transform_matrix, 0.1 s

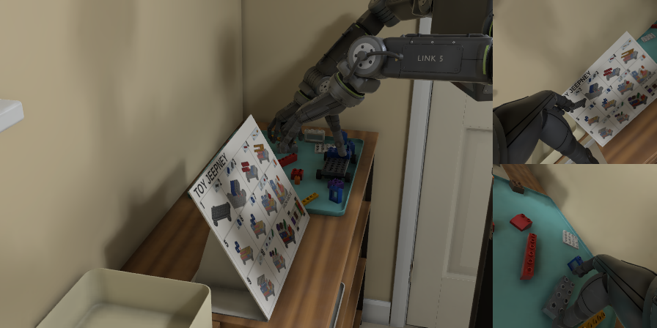R 398 -504 827, 0 0 -100, 100 1 0, 74, tips 13 -5 105, 19 80 107, 5 83 105, -8 34 55, -18 33 50. L 483 258 1118, 0 0 -100, -91 42 0, 81, tips 13 10 103, 18 -89 104, 3 -90 105, -11 -90 102, -24 -88 86. Base. Camera 722 1302 1570, -10 -91 -41, -99 12 -1
right matrix: -0.007 1.000 0.002 0.398 1.000 0.006 0.004 -0.504 0.004 0.002 -1.000 0.827; gripper: 0.074; thumb: 0.013 -0.005 0.105; index: 0.019 0.080 0.107; middle: 0.005 0.083 0.105; ring: -0.008 0.034 0.055; little: -0.018 0.033 0.050
left matrix: -0.424 -0.906 0.000 0.483 -0.906 0.424 0.001 0.258 -0.001 0.000 -1.000 1.118; gripper: 0.081; thumb: 0.013 0.010 0.103; index: 0.018 -0.089 0.104; middle: 0.003 -0.090 0.105; ring: -0.011 -0.090 0.102; little: -0.024 -0.088 0.086
base: 0.000 0.000 0.000

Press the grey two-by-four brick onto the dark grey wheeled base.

right matrix: -0.015 1.000 0.004 0.397 1.000 0.016 -0.003 -0.504 -0.003 0.004 -1.000 0.816; index: 0.020 0.083 0.105; middle: 0.006 0.083 0.106; ring: -0.009 0.035 0.054
left matrix: -0.424 -0.906 0.000 0.483 -0.906 0.424 0.000 0.258 0.000 0.000 -1.000 1.118
